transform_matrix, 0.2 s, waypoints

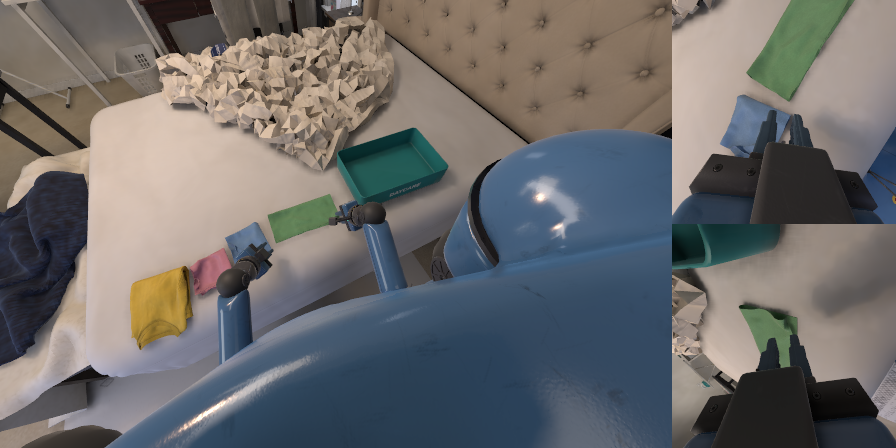R 462 -240 75, 57 14 -81, -82 1 -58, 18. L 459 56 79, 59 -38 -72, -81 -31 -50, 22. Base. Camera 88 -29 809, 42 -22 -88, -45 -89 0
right matrix: 0.074 -0.816 0.574 0.462 -0.990 0.010 0.141 -0.240 -0.121 -0.578 -0.807 0.075; gripper: 0.018
left matrix: 0.038 -0.809 0.587 0.459 -0.871 -0.315 -0.377 0.056 0.489 -0.497 -0.717 0.079; gripper: 0.022
base: 0.000 0.000 0.000

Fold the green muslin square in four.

right matrix: 0.281 -0.812 0.512 0.476 -0.959 -0.214 0.187 -0.238 -0.042 -0.543 -0.839 0.083; gripper: 0.021
left matrix: 0.037 -0.829 0.557 0.464 -0.888 -0.283 -0.362 0.110 0.458 -0.482 -0.747 0.099; gripper: 0.025
base: 0.000 0.000 -0.001
